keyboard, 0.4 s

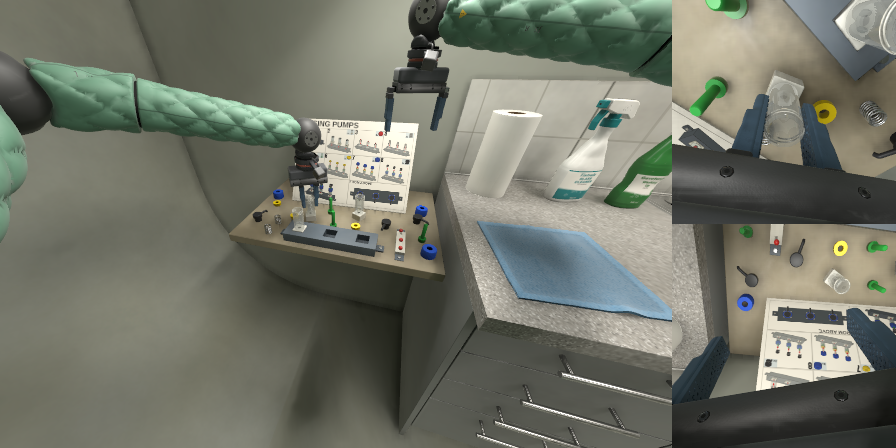R 190 128 606, 0 100 0, -100 0 -8, 110. L -85 366 629, 0 100 0, -96 -1 -26, 29. Camera 428, 0 58 81, 100 0 0

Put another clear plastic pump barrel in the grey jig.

L> d2 r17 s2 e1 x4
